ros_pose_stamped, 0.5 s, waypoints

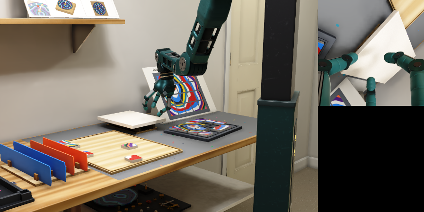R 450 -323 109, 49 -6 -87, 86 -13 49, 56, tips 0 -37 153, 31 18 153, -32 18 153. Base. Camera -233 1374 479, 35 -92 -19, -93 -36 0
pose: {position: {x: 0.4502, y: -0.3229, z: 0.1086}, orientation: {x: 0.733, y: 0.631, z: 0.170, w: 0.190}}
gripper: {position: 0.0565}
thumb: {thumb_x: 0.0000, thumb_y: -0.0365, thumb_z: 0.1531}
index: {index_x: 0.0315, index_y: 0.0182, index_z: 0.1527}
middle: {middle_x: -0.0318, middle_y: 0.0184, middle_z: 0.1529}
base: {forward: 0.0000, left: 0.0000, turn_left: 0.000}

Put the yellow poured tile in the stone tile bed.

pose: {position: {x: 0.5270, y: -0.2156, z: 0.1125}, orientation: {x: 0.392, y: 0.879, z: 0.088, w: 0.256}}
thumb: {thumb_x: 0.0000, thumb_y: -0.0366, thumb_z: 0.1531}
index: {index_x: 0.0319, index_y: 0.0185, index_z: 0.1528}
middle: {middle_x: -0.0312, middle_y: 0.0182, middle_z: 0.1528}
